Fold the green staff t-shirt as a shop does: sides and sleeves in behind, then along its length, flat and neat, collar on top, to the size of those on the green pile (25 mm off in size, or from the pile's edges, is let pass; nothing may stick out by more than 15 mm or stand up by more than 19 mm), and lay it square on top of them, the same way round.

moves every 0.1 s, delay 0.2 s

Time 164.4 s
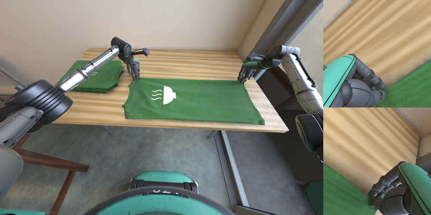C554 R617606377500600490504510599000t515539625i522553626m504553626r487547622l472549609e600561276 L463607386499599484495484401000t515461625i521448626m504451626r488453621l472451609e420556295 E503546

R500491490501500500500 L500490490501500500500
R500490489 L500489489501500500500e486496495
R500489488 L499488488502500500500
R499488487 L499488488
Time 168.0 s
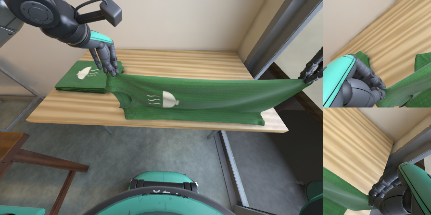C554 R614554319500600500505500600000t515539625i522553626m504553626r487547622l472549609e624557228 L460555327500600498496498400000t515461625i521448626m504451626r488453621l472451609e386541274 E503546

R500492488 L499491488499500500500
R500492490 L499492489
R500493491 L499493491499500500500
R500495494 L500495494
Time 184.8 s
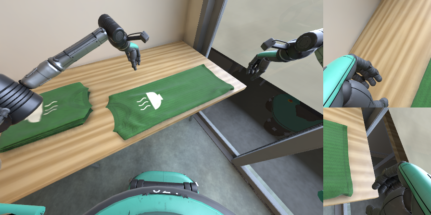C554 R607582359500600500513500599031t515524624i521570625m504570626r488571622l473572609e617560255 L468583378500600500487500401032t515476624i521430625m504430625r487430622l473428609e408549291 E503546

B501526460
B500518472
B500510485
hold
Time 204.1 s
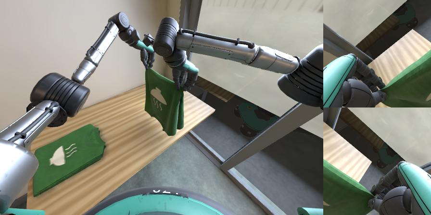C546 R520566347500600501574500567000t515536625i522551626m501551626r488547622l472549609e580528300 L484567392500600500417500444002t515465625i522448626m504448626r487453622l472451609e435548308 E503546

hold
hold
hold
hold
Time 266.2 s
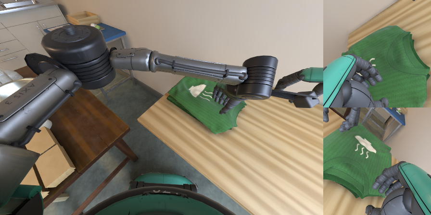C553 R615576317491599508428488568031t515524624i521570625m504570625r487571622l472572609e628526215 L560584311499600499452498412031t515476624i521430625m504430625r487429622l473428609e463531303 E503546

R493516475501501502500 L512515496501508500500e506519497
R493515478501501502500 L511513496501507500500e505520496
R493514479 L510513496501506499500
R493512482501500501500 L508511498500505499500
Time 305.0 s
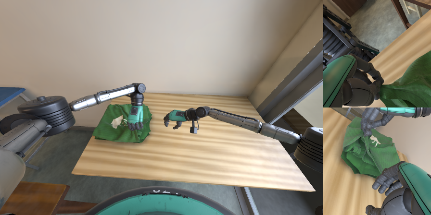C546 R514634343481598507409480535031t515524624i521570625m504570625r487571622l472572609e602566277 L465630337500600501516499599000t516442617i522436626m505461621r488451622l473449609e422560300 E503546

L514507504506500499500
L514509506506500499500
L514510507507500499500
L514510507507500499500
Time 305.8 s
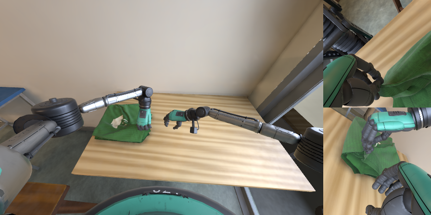C546 R514634343481598507409480535031t515524624i521570625m504570625r487571622l472572609e602566277 L475637343503598518515481597000t516442617i522436626m505461621r488451622l473449609e428562301 E503546

L509513512508498498500
L508513512507498499500
L508512512507498499500
L507511512506498499500i497524490r500501500
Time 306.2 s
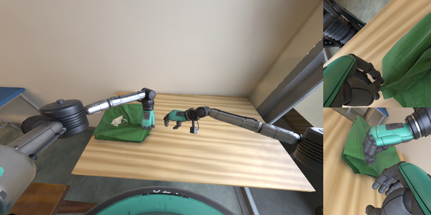C546 R514634343481598507409480535031t515524624i521570625m504570625r487571622l472572609e602566277 L479643348504596529512471595000t516442617i523437626m505460621r488451622l473449609e431564301 E503546

L506510511506498499500
L506509511505499499500
L504508509505499500500
L504507508504499500500t506481487
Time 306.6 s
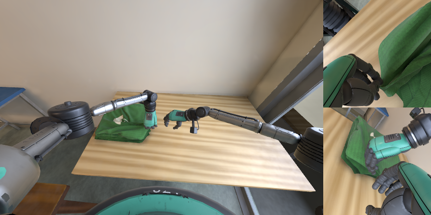C546 R514634343481598507409480535031t515524624i521570625m504570625r487571622l472572609e602566277 L482647354504593537509463593000t514442617i519436626m505462620r488451622l473449609e435566301 E503546

hold
Lm500503499
hold
hold
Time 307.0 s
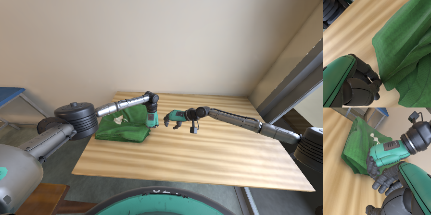C546 R514634343481598507409480535031t515524624i521570625m504570625r487571622l472572609e602566277 L483649356503591541508459591000t515442617i517437625m505461620r488452622l473449609e437566301 E503546

hold
L500500500m500503498
hold
Lt504485490i503522491m500500499r500498500l499498500
Lt501503500i502512495m499488503r499492500l499494500
Lt499526507i501498499m499477504r499480502l499485501
Lt498533508i500493500m499473505r500484500l499483500
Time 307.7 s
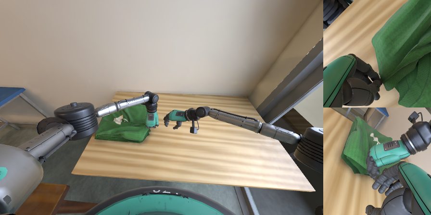C546 R514634343481598507409480535031t515524624i521570625m504570625r487571622l472572609e602566277 L483650356504591541508459591000t517442617i521438625m505459621r488449622l472447609e437566301 E503546

Lr501492499l501487500
Lm500489501r501495498l501493499
hold
Ll500498500
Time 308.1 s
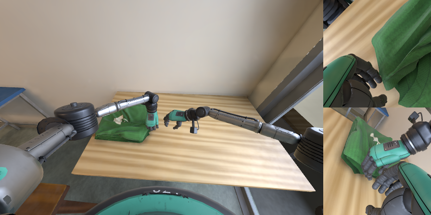C546 R514634343481598507409480535031t515524624i521570625m504570625r487571622l472572609e602566277 L484650356504591541508459591026t515474625i521431625m504433626r488434622l472430610e437566301 E503546

Ll500499500
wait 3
L500495500498501500500
L499490499497501500500
L499485498495501500500
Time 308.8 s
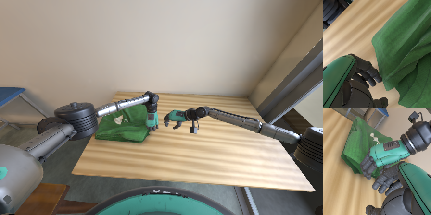C546 R514634343481598507409480535031t515524624i521570625m504570625r487571622l472572609e602566277 L483649356504591540508459591029t515475625i521431625m504431625r488431621l472429609e437566301 E503546

L498485497494502501500
L497488496494502501500
L496493495493503501500
L495497493492503501500
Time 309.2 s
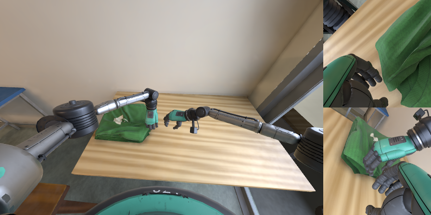C546 R514634343481598507409480535031t515524624i521570625m504570625r487571622l472572609e602566277 L483644355504594534511466593029t515475625i521431625m504431625r488431621l472429609e437564302 E503546

L495499492491503501500
L492500490492503501500e503497502
L491499489492503501500
L490499488492503502500
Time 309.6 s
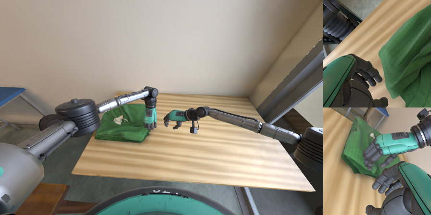C546 R514634343481598507409480535031t515524624i521570625m504570625r487571622l472572609e602566277 L481643352504597523515477596029t515475625i521431625m504431625r488431621l472429609e439564303 E503546

L490500487492503502500
L490500487492503502500
L490500487493502501500
L491500488494502501500
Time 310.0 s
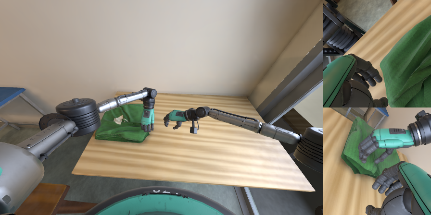C546 R514635343481598507409480535031t515524624i521570625m504570625r487571622l472572609e602566277 L477643347503599512520488597029t515475625i521431625m504431625r488431621l472429609e439564303 E503546

L493500490495502501500
L496499494
hold
hold
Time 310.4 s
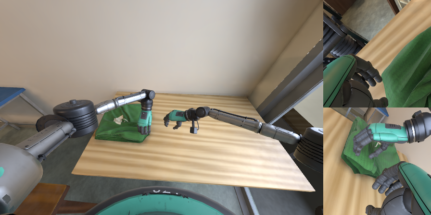C546 R514635343481598507409480535031t515524624i521570625m504570625r487571622l472572609e602566277 L474643342501600504523496597029t515475625i521431625m504431625r488431621l472429609e437565302 E503546

L500500500
hold
L500502501
L499505501
L499507501499500500500
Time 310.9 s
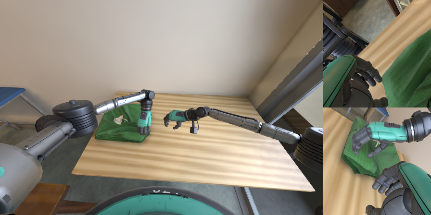C546 R514635343481598507409480535031t515524624i521570625m504570625r487571622l472572609e602566277 L473643342501600503523496597029t515475625i521431625m504431625r488431621l472429609e437565302 E503546

L499508501
L500509502499500501500
L499509502
L500509501
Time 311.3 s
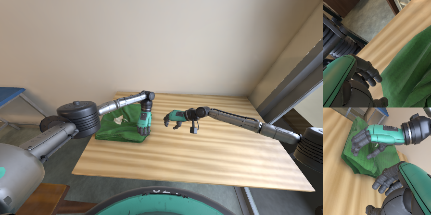C546 R514635343481598507409480535031t515524624i521570625m504570625r487571622l472572609e602566277 L473646342501600502522497597029t515475625i521431625m504431625r488431621l472429609e441566302 E503546

L500510501499500500500
L500510501
L500509500499500500500
L500507500
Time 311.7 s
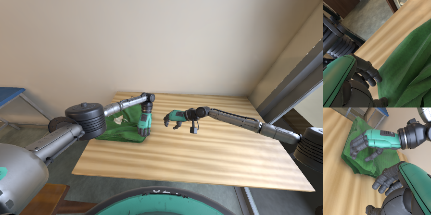C546 R514635343481598507409480535031t515524624i521570625m504570625r487571622l472572609e602566277 L473650343500600501523499597029t515475625i521431625m504431625r488431621l472429609e447567301 E503546

L500506500
hold
hold
Lt500501500
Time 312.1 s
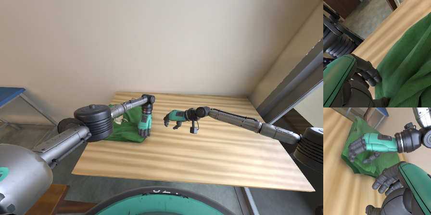C546 R514635343481598507409480535031t515524624i521570625m504570625r487571622l472572609e602566278 L473653343500600500522500597029t515475625i521431625m504431625r488431621l472429609e450568301 E503546

L500502500
Li501501500
hold
Lt500498500i500503500m500503500r500502500l500503500
Lt500495500i500505500m500505500r500504500l500505500
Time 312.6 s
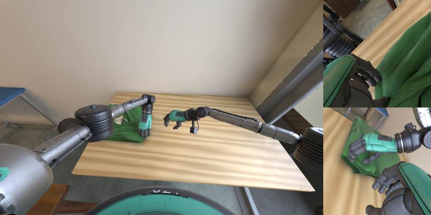C546 R514635343481598507409479535031t515524624i521570625m504570625r487571622l472572609e602566278 L473653343500600501522499597029t515474624i522431625m504431625r488431621l472429609e450568301 E503546

Li500505500m500505500l500505500
Lt500495500i500506500m500505500r500504500l500505500
Lt500494500i500507500m500505500r500504500l500505500
Li499507500m500505500r500504500l500505500
Lt500494500i499503499m500505500r500504500l500505500
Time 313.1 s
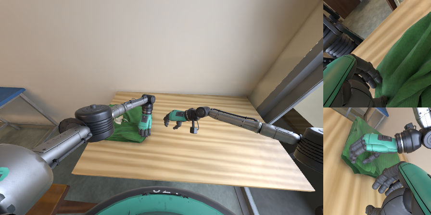C546 R514635343481598507409479535031t515524624i521570625m504570625r487571622l472572609e602566278 L473653343500600500523499597021t515471625i521434626m504437625r488435621l472435609e450568301 E503546

Lt501494500m500505500r500504500l500505500
L500503501500500500500t501494500m500505500r500504500l500506500
Lt501493499m500506499r500504500l501506500
Lt500492499m500506500r500504500l501506500
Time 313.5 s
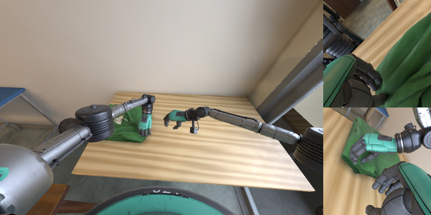C546 R514635343481598507409480535031t515524624i521570625m504570625r487571622l472572609e602566278 L473653343500600500523500597012t514466625i521436626m504443626r488440621l472441609e450568301 E503546

Lt500497499m500506500r500504500l500506500
Lm500505500r500504500l500505500
L499502499t501496499m500501499r500504500l500501500
Lt502480493i500509497m501504497l500497500
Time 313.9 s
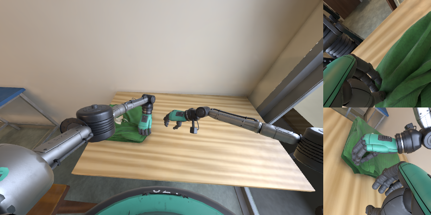C546 R514635343481598507409479535031t515524624i521570625m504570625r487571622l472572609e602566278 L473653343500600500523500597006t514463625i521436626m504449626r488445621l472449610e451568301 E503546

Lt505465484i500517494m501508495
Lt506458475i499521491m501512493
Lt505462476
hold
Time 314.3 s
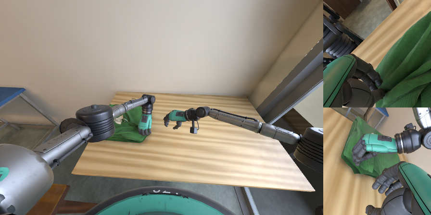C546 R514635343481598507409479535031t515524624i521570625m504570625r487571622l472572609e602566277 L473653343500600500523500597000t516456623i521441624m504448625r488449621l472447609e450568301 E503546

hold
hold
Li501520492
hold
hold
Lt506463477r500501500l500501500
hold
hold
Lm501513493
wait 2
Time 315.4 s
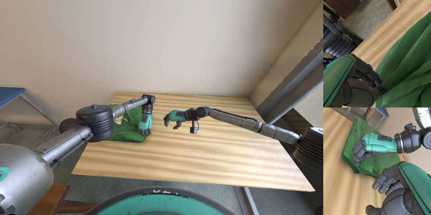C546 R514635343481598507409480535031t515524624i521570625m504570625r487571622l472572609e602566277 L473653343500600500523500597000t515455623i519440624m504448625r488449621l472448610e451568301 E503546

hold
L499496499i501521491
L498490498
L497485498
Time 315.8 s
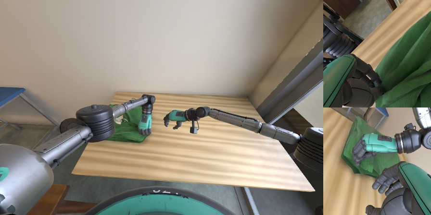C546 R514635343481598507409480535031t515524624i521570625m504570625r487571622l472572609e602566277 L473653343500600500523500597000t515454623i519440625m502449625r488450621l472448610e450568301 E503546

L496483498
L495481498
L495480498500499500500
L494479498500498500500
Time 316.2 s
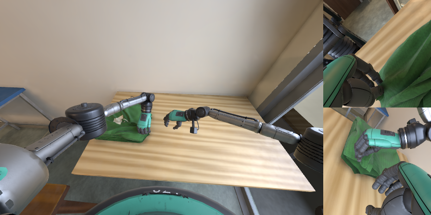C546 R514635343481598507409480535031t515524624i521570625m504570625r487571622l472572609e602566277 L472647342500600500523500597000t516453623i520439625m503450625r488450621l472448610e441566302 E503546

L493479498500497500500e479490502
L491478498500496499500
L490478498500496499500
L490478498500494500500
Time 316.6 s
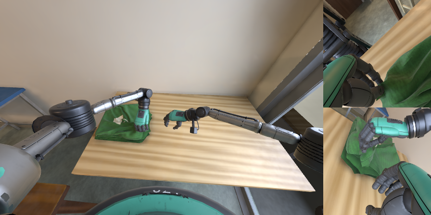C546 R514635343481598507409479535031t515524624i521570625m504570625r487571622l472572609e602566277 L469638342500600501520499598000t516453623i521439625m503450625r488450621l472448610e431562302 E503546

L489479497500493500500
L488479498501492500500
L487480498501491500500
L487481499501491500500
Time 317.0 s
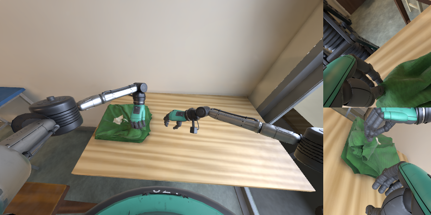C546 R514634343481598507409480535031t515524624i521570625m504570625r487571622l472572609e602566277 L464629341501600501511498599000t516453623i521439625m503450625r488450621l472448610e422559301 E503546

L487483499501490500500
L487484499501490500500
L487486499501490500500
L487488499501490500500m502511494
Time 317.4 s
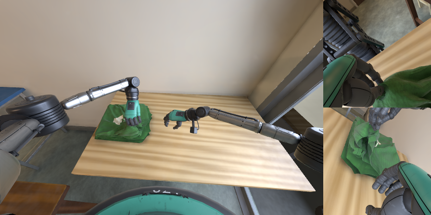C546 R514634343481598507409480535031t515524624i521570625m504570625r487571622l472572609e602566277 L459622340500600504498496600000t516453623i521439625m503450624r488450621l472448610e414557298 E503546

L488490499501491500500
L490492499500492500500m501512494
L492493500500493500500
L495496500
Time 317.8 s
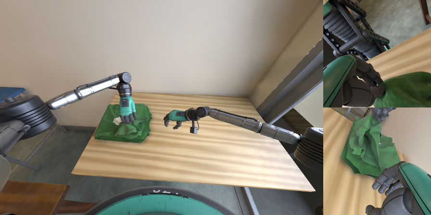C546 R514634343481598507409480535031t515524624i521570625m504570625r487571622l472572609e602566277 L454617340499600505484495599000t518453623i522439625m508450625r488450621l472448610e408556295 E503546

Lr500501500
Ll500501500
hold
hold
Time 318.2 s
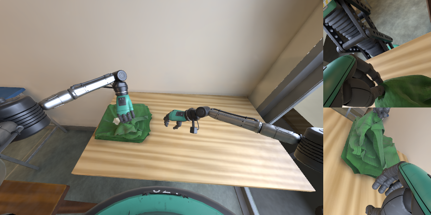C546 R514634343481598507409480535031t515524624i521570625m504570625r487571622l472572609e602566277 L452616340499600505480495598000t517453623i521439625m504452625r488451621l472448610e407555295 E503546

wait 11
R498499499500502500500t500498500i500502500m500502500r500502500l500502500e501495502 L495494500500497500500e495494499
R496498499500503500500 L491489501500495500500
R495497499500505500500 L487485501501494500500
R494498499500505499500 L485484501500494500500
R493497499500506499500 L483482502500493500500
